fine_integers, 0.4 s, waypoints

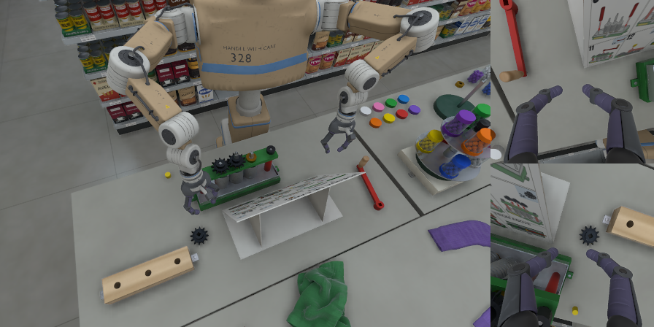R 528 -264 155, 21 11 -97, 44 -90 0, 45, tips 0 -31 146, 0 31 147. L 386 248 147, 19 -1 -98, -4 -100 0, 31, tips 0 24 146, 0 -23 146. Base. Camera 885 -230 944, -52 14 -84, 20 98 3
52769,-26369,15527,-29803,-6964,-3640,4467,0,-3072,14610,0,3054,14661,38580,24832,14667,31184,-643,3020,3101,0,2423,14590,0,-2338,14607,0,0,0

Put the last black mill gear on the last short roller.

57544,-30301,6532,-30665,-4105,-3779,4481,0,-3019,14660,0,3004,14677,38617,24834,14646,31185,-638,3006,3138,0,2449,14597,0,-2374,14617,2,7,3
